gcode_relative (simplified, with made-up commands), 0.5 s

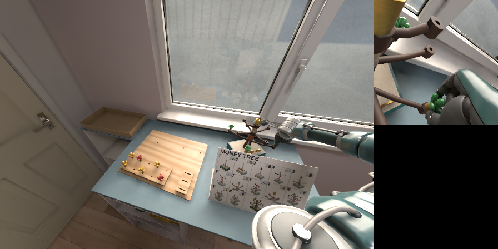R 280 -734 1070, -7 -5 -100, 31 -95 3, 7, tips 16 32 124, 16 63 125, 6 45 62, -11 43 56, -22 42 51. Base. Head -30 40. Camera 124 -50 1617, 66 -38 -64, -50 -87 0

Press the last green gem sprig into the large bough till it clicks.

G91 G1 X0.0 Y0.0 Z0.0 A0.0 B0.0 C0.0 S19.2
M100 (thumb) -0.1 -6.6 -0.2
M100 (index) 0.0 6.4 -0.1
M100 (middle) 0.0 -3.2 11.3
M100 (ring) 0.5 -1.4 7.1
M100 (little) 0.3 -1.4 6.6
